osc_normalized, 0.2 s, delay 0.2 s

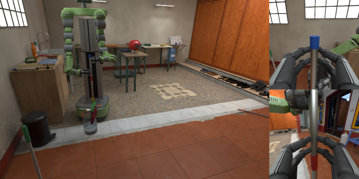R 492 148 854, 10 100 -1, 99 -10 3, 13, tips 18 -15 146, 18 14 146, -18 14 145, -18 -16 146. L 489 163 996, 42 -91 0, -91 -42 0, 14, tips 18 15 146, 18 -15 146, -18 -15 146, -18 16 146. Base. Camera 2110 644 1347, -92 0 -39, -1 100 2

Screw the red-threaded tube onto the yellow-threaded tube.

[0.002, 0.015, -0.004, 0.000, 0.000, 0.000, 1.00, 0.000, 0.000, 0.000, 0.000, 0.000, 0.000, 0.000, 0.000, 0.000, 0.000, 0.000, 0.000, 0.002, 0.017, -0.003, 0.000, 0.000, 0.000, 0.99, 0.000, 0.000, 0.000, 0.000, 0.000, 0.000, 0.000, 0.000, 0.000, 0.000, 0.000, 0.000, 0.002, -0.011, 0.004]
